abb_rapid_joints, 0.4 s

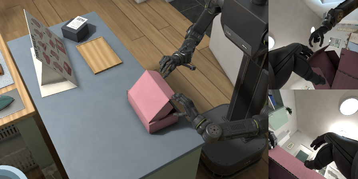R joints 7 21 -36 122 -63 -21 78, 507 -24 1062, 88 38 -29, 27 11 96, 40, tips 13 13 104, 20 66 105, 5 66 105, -8 34 56, -18 33 50. L joints 18 31 -18 87 134 -61 -121, 524 110 987, 53 -78 -34, 30 54 -78, 72, tips 13 3 105, 18 -81 105, 4 -82 105, -10 -82 102, -23 -82 89. Torso joints 757. Base. Camera 1042 832 2089, -27 -61 -75, -89 46 -5
T_ROB_R: MoveAbsJ [7.1,21.3,-36.4,122.2,-62.7,-21.5,77.8], vmax, fine, tool0;
T_ROB_R: g_MoveTo 40.1;
T_ROB_R: Set_thumb [12.8,13.0,104.2];
T_ROB_R: Set_index [19.9,65.8,105.5];
T_ROB_R: Set_middle [5.0,65.6,105.1];
T_ROB_R: Set_ring [-8.0,34.0,55.7];
T_ROB_R: Set_little [-17.9,32.8,49.7];
T_ROB_L: MoveAbsJ [18.4,30.5,-18.1,87.3,133.9,-60.8,-121.3], vmax, fine, tool0;
T_ROB_L: g_MoveTo 72.1;
T_ROB_L: Set_thumb [12.6,3.2,104.6];
T_ROB_L: Set_index [17.7,-81.4,105.1];
T_ROB_L: Set_middle [3.6,-81.6,105.1];
T_ROB_L: Set_ring [-10.5,-82.1,102.0];
T_ROB_L: Set_little [-22.9,-81.9,88.9];
Set_torso [757.1];
Set_base [0.0,0.0,0.0];

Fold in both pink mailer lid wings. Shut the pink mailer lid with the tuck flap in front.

T_ROB_R: MoveAbsJ [5.3,19.1,-34.5,121.3,-65.8,-18.5,78.6], vmax, fine, tool0;
T_ROB_R: g_MoveTo 40.5;
T_ROB_R: Set_thumb [12.8,13.5,104.7];
T_ROB_R: Set_index [19.9,65.7,105.4];
T_ROB_R: Set_middle [4.9,65.7,105.1];
T_ROB_R: Set_ring [-8.1,34.4,55.3];
T_ROB_R: Set_little [-17.8,32.8,49.6];
T_ROB_L: MoveAbsJ [18.4,30.5,-18.1,87.2,133.8,-60.8,-121.3], vmax, fine, tool0;
T_ROB_L: g_MoveTo 70.4;
T_ROB_L: Set_thumb [13.2,2.6,104.6];
T_ROB_L: Set_index [17.7,-78.0,106.2];
T_ROB_L: Set_middle [3.6,-80.6,105.0];
T_ROB_L: Set_ring [-10.4,-82.2,102.0];
T_ROB_L: Set_little [-22.9,-82.0,88.9];
